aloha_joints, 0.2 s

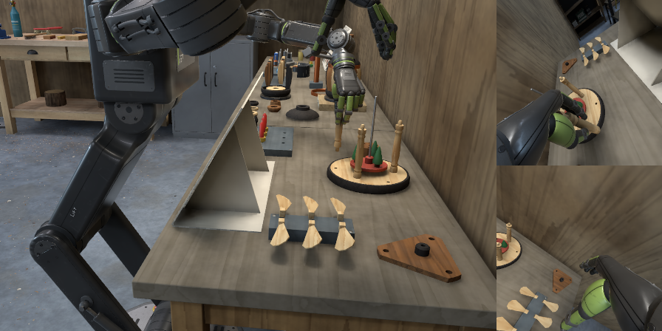R joints 98 54 -66 120 -104 98 -118, 448 -203 375, 0 0 -100, 100 0 0, 96, tips 15 -12 123, 21 106 124, 4 106 125, -13 107 122, -28 104 102. L joints 76 57 -83 92 110 -60 -50, 482 218 140, -2 0 -100, -23 97 1, 13, tips 15 -29 124, 24 -57 126, 6 -58 125, -10 -41 63, -22 -40 56. Torso joints 453. Base. Camera 362 -1007 464, -11 93 -36, 99 12 1
[1.318, 0.994, -1.453, 1.611, 1.919, -1.040, -0.875, 0.14, 0.015, -0.029, 0.124, 0.024, -0.057, 0.126, 0.006, -0.058, 0.125, -0.010, -0.041, 0.063, -0.022, -0.040, 0.056, 1.715, 0.940, -1.155, 2.093, -1.822, 1.713, -2.067, 1.00, 0.015, -0.012, 0.123, 0.021, 0.106, 0.124, 0.004, 0.106, 0.125, -0.013, 0.107, 0.122, -0.028, 0.104, 0.102, 0.453, 0.000, 0.000, 0.000]

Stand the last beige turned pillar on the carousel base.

[1.329, 0.885, -1.444, 1.501, 1.906, -1.051, -0.871, 0.00, 0.016, -0.033, 0.124, 0.024, -0.053, 0.125, 0.006, -0.058, 0.125, -0.010, -0.041, 0.063, -0.021, -0.040, 0.057, 1.716, 0.941, -1.154, 2.094, -1.821, 1.714, -2.066, 1.00, 0.015, -0.012, 0.123, 0.021, 0.106, 0.124, 0.004, 0.106, 0.125, -0.013, 0.107, 0.122, -0.028, 0.104, 0.102, 0.453, 0.000, 0.000, 0.000]
